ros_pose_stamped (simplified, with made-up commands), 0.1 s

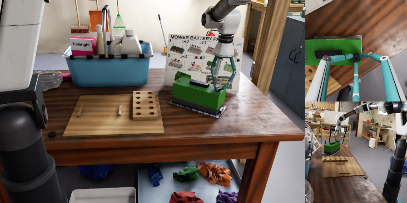R 325 -741 138, 0 0 -100, -99 -13 0, 25, tips 0 -19 199, 18 10 199, -16 9 199. Base. Camera -524 -159 596, 84 -27 -47, -31 -95 0
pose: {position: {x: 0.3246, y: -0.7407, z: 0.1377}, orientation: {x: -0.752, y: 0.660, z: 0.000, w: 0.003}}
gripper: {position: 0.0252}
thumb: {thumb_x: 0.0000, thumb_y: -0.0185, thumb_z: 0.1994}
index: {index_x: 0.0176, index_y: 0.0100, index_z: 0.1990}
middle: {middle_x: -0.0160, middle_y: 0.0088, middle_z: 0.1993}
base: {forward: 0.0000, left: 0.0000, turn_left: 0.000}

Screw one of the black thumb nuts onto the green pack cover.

pose: {position: {x: 0.3251, y: -0.7401, z: 0.1369}, orientation: {x: -0.849, y: 0.528, z: 0.001, w: 0.003}}
gripper: {position: 0.0270}
thumb: {thumb_x: 0.0000, thumb_y: -0.0198, thumb_z: 0.1991}
index: {index_x: 0.0181, index_y: 0.0102, index_z: 0.1988}
middle: {middle_x: -0.0165, middle_y: 0.0093, middle_z: 0.1991}
base: {forward: 0.0000, left: 0.0001, turn_left: 0.000}
